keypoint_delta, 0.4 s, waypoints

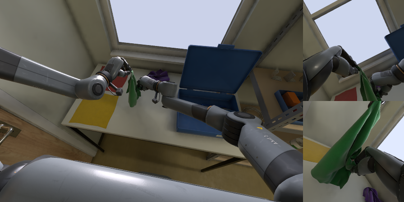R -74 619 510, -44 86 26, -66 -51 55, 0, tips 14 46 124, 24 52 125, 6 51 125, -13 47 121. L -110 425 461, 35 76 54, -14 62 -78, 0, tips 17 -38 125, 24 -52 125, 6 -52 125, -13 -48 121. Base. Head 10 56. Camera 1556, 0 83 56, 100 0 0

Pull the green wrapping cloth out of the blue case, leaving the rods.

R500500500503502497497498502t506527487i498482492m500491495r500500500 L376495479477499515470499516t504470487i498519492m500510495r500500500 B500500500
